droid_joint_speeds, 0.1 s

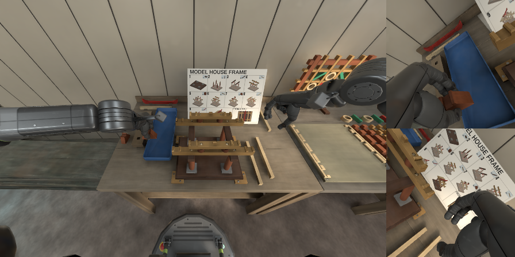R joints 107 78 -89 122 87 -66 21, 428 -291 1022, 0 0 -100, 91 42 0, 38, tips 15 20 125, 24 74 125, 6 73 126, -10 40 66, -21 39 59. L joints 103 53 -102 130 54 -80 88, 436 181 939, 0 0 -100, -99 -10 0, 17, tips 15 -30 124, 24 -61 125, 7 -62 125, -10 -42 56, -22 -42 51. Torso joints 262. Base. Head 0 45. Camera 105 0 1349, 66 0 -75, 0 -100 0

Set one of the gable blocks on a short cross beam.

[-0.02, 0.00, -0.02, 0.00, -0.02, 0.02, 0.00, 0.60, 0.000, 0.000, 0.000, 0.000, 0.000, 0.000, 0.000, 0.000, 0.000, 0.000, 0.000, 0.000, 0.000, 0.000, 0.000, 0.22, -0.63, 0.21, -0.24, 0.33, -0.25, 0.19, 0.98, 0.000, 0.000, 0.000, 0.000, 0.000, 0.000, 0.000, 0.000, 0.000, 0.000, 0.000, 0.000, 0.000, 0.000, 0.000, 0.009, 0.000, 0.000, 0.00, 0.00, 0.00]
